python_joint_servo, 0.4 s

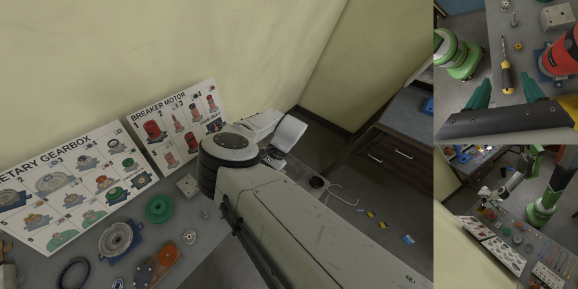R joints -32 74 109 74 -76 -101 5, 759 13 101, -33 43 -84, 80 60 0, 64. Torso joints 587. Base. Head -6 52. Camera 517 187 651, 61 -6 -79, -10 -99 0
arm.servo_j([-0.556, 1.292, 1.906, 1.297, -1.323, -1.756, 0.094])
arm.gripper.move(0.064)
torso.move(0.587)
base.move(0.000, 0.000, 0.000)
head.move(-0.104, 0.908)

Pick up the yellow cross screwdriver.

arm.servo_j([-0.519, 1.263, 1.926, 1.235, -1.296, -1.752, 0.128])
